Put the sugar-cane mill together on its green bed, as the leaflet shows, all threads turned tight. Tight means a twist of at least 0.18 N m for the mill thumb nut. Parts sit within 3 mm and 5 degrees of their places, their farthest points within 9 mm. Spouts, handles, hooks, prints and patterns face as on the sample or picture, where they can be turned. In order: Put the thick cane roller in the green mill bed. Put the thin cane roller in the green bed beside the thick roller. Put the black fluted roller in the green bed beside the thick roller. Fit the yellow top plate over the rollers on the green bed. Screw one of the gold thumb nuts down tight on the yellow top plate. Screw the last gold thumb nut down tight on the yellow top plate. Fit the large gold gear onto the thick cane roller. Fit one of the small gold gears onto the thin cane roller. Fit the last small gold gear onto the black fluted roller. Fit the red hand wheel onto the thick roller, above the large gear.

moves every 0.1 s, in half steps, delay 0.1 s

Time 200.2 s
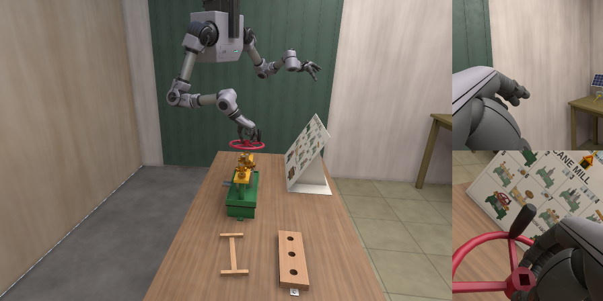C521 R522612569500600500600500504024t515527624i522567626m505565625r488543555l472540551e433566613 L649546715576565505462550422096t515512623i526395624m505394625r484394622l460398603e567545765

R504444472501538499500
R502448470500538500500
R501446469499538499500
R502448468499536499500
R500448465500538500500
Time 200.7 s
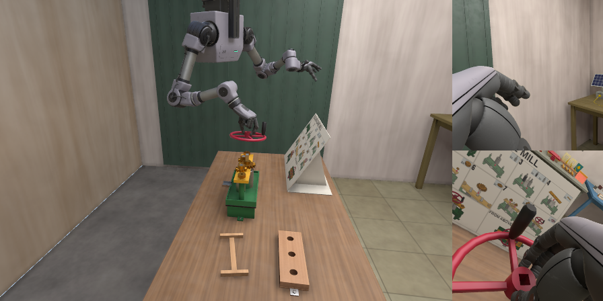C521 R523597561500600500594500466024t515527624i522567626m505565625r488543555l472540551e434567611 L649546715576565505462550422096t515512623i526395624m505394625r484394622l460398603e567545765

R501450466500536500500
R501452463500536500500
R500454462500536500500
R500452459499536501500
R499454458499538501500
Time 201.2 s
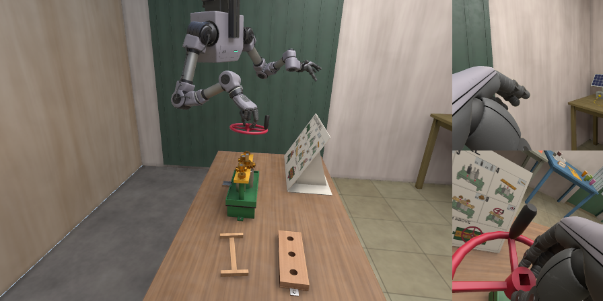C521 R523585551500600501576500435024t515527624i522567626m505565625r488543555l472540551e440568607 L649546715576565505462550422096t515512623i526395624m505394625r484394622l460398603e567545765

R500456456500538500500
R499460455499536499500
R497462453499536499500
R496466452500538500500
R496468449499538501500
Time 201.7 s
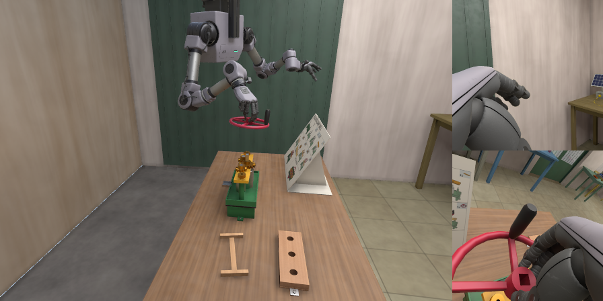C521 R522575539501600500549500413024t515527624i522567626m505565625r488543555l472540551e451568599 L649546715576565505462550422096t515512623i526395624m505394625r484394622l460398603e567545765

R496472446499538501500
R496476446500536500500
R495482445500536500500
R493488443497536500500
R495498445497538500500
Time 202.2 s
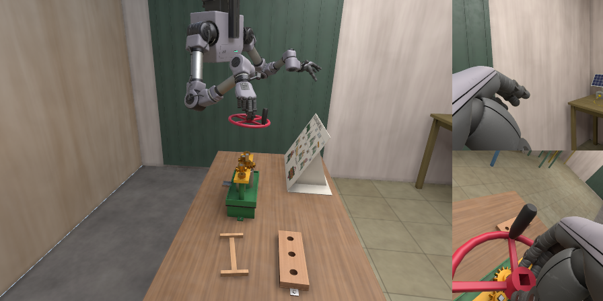C521 R521570527500600501519501402024t515527624i522567626m505565625r488543555l472540551e460566589 L649546715576565505462550422096t515512623i526395624m505394625r484394622l460398603e567545765

R493506446499538501500
R494516453500536500500
R494526456499538499500
R496534463497536500500
R498542469499536501500
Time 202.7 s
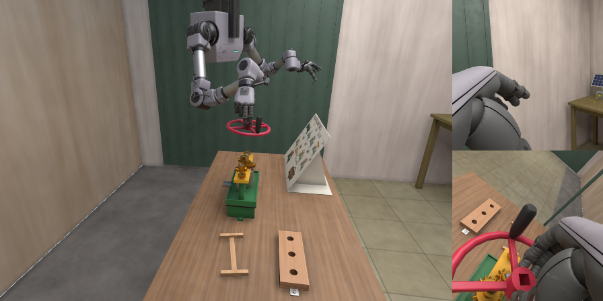C521 R519574512501600501480501402024t515527624i522567626m505565625r488543555l472540551e468563583 L649546715576565505462550422096t515512623i526395624m505394625r484394622l460398603e567545765

R498544477499536501500
R498546483497538500500
R499548487497536500500
R500544492500532500500
R500534494500526500500
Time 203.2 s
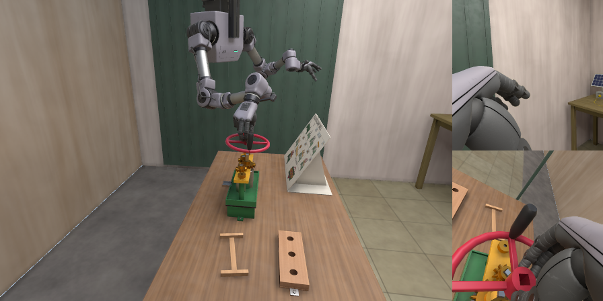C521 R518587506500600500450500413024t515527624i522568626m505565625r488543555l472540551e476562584 L649546715576565505462550422096t515512623i526395624m505394625r484394622l460398603e567545765

R500524497497518500500
R501512499497508500500
hold
hold
R500492497500500500500
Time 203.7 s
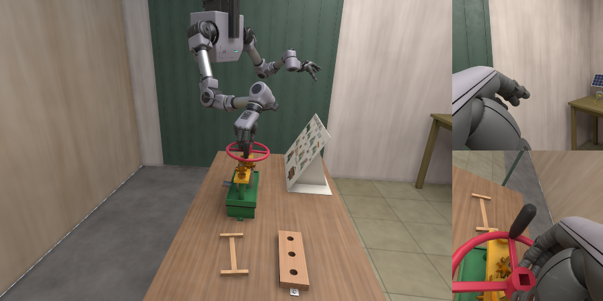C521 R518595506500600500436500423024t515527624i522567626m505565625r488543555l472540551e480562585 L649546715576565505462550422096t515512623i526395624m505394625r484394622l460398603e567545765

hold
R499492499497500500500
R499494499493498498500
R499496501490496495500
R497498503488496493500
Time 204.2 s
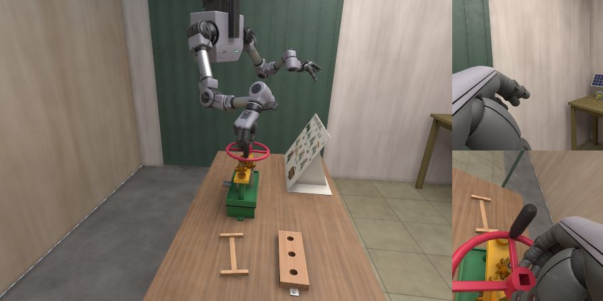C521 R518595506501600498436499423024t515527624i522567626m505565625r488543555l472540551e479563585 L649546715576565505462550422096t515512623i526395624m505394625r484394622l460398603e567545765

R497498503486496494500
R499500501
R500502500
R501504499
R500506497
